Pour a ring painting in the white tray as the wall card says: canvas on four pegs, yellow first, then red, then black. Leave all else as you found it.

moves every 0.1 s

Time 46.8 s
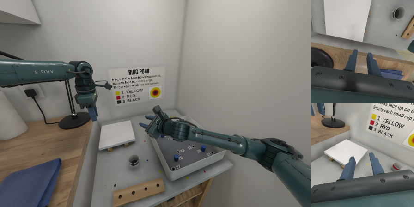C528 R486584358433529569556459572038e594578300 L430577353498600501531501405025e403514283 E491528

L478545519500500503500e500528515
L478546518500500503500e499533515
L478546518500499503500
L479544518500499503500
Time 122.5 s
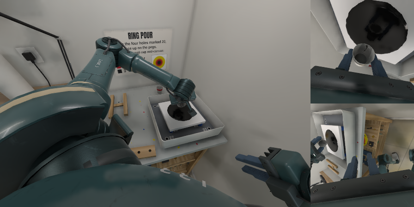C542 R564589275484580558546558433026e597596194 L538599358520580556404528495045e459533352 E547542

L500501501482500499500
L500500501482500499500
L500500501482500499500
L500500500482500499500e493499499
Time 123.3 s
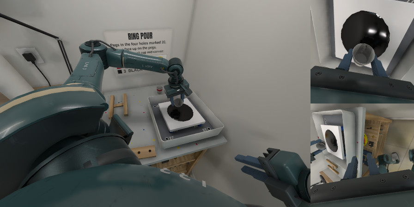C542 R564590275483580558546558433026e596597193 L531600355521597507405522479045e445536350 E547542

L462500481483495499500
L461500480483495499500
L462500480483495499500
L463499480483495498500
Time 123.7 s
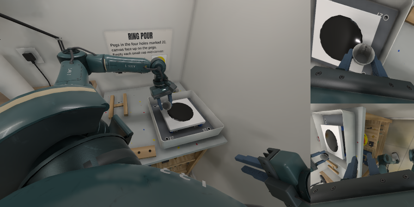C542 R564590275483580558546558433026e596597193 L514600347523596484407516467045e428541343 E547542

L462499480482495498500
L463499481483495498500
L463499481483495497500e468512471
L464498481483496496500e469513470
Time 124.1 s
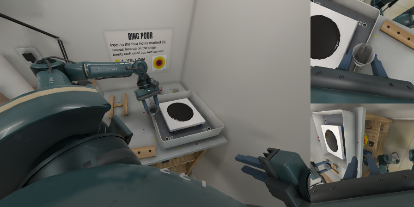C542 R564589275483580558546558433026e597596193 L497599339528588462411510456045e412545332 E547542

L464498481483496495500e471513468
L464498482484495495500e474511467
L463499482484495496500e477510467
L464502482484496495500e481509468
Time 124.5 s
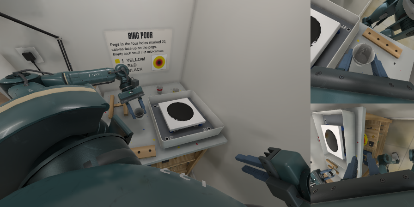C542 R564589275483580558546558433026e597596194 L481598331538573444415504448045e400550318 E547542

L467509484485496495500e485507472
L477525489490497496500e492504484
L489539495e501502501
L497542498499500500500
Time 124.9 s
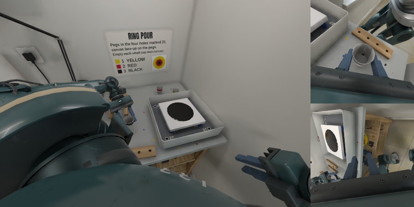C542 R564589275484580558546558433026e597596194 L471608326544562435417501444045e396553311 E547542

L499538500
L500526500e507493514
L500514500e506493511
L500506500e503494506
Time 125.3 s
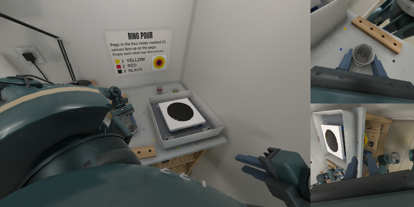C542 R564589275484580558546558433026e597596193 L471620326544561434417500444045e399550317 E547542

L500503500500500500519e502496504
Le501497502
L500501500
hold
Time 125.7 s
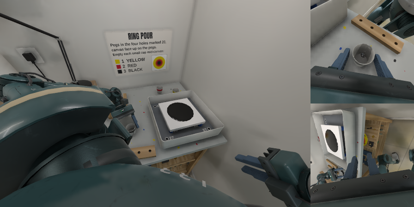C542 R564589275484580558546558433026e597596193 L471622326544561434417500444064e400549318 E547542

hold
hold
hold
hold
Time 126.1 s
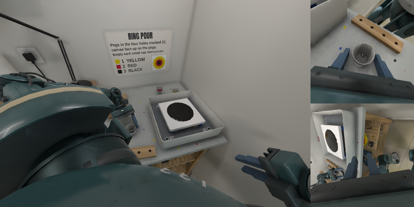C542 R564589275484580558546558433026e597596193 L471622326544561434417500444064e400549318 E547542

L497487505
L494473510
L491462513
L489455516
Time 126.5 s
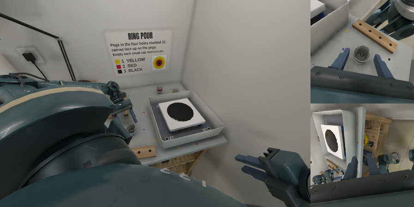C542 R564589275484580558546558433026e597596193 L468611330544562435417500444064e398548315 E547542

L488451517
L489452517500501500516e499501498
L497461514499504500500e503501506
L505472510499507500500e508498515
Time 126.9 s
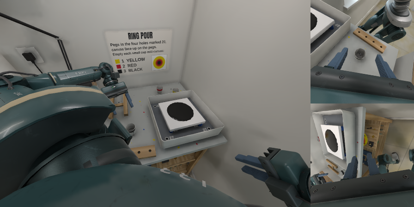C542 R564589275484580558546558433026e597596194 L465591337543562434416500446078e397548314 E547542

L506485506e507499512
L502495502500502500500
hold
hold
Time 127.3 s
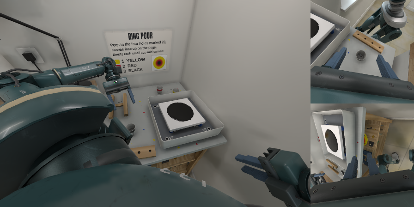C542 R564589275484580558546558433026e597596193 L466588338539562432413500450080e399548317 E547542

hold
hold
hold
hold
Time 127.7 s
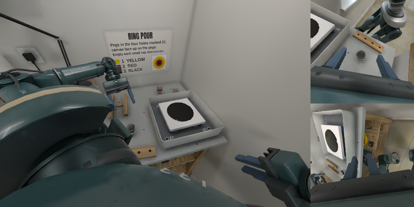C542 R564589275484580558546558433026e597596193 L466588338539562432413500450080e399548317 E547542

hold
hold
hold
hold
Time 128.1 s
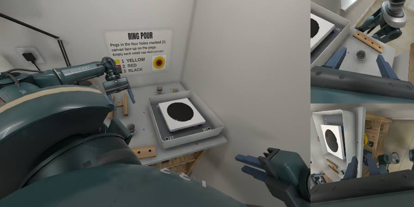C542 R564589275484580558546558433026e597596193 L466588338539562432413500450080e399548317 E547542

hold
hold
hold
hold
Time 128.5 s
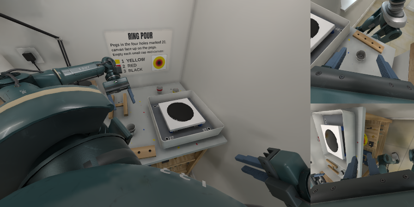C542 R564589275484580558546558433026e597596193 L466588338539562432413500450080e399548317 E547542

done
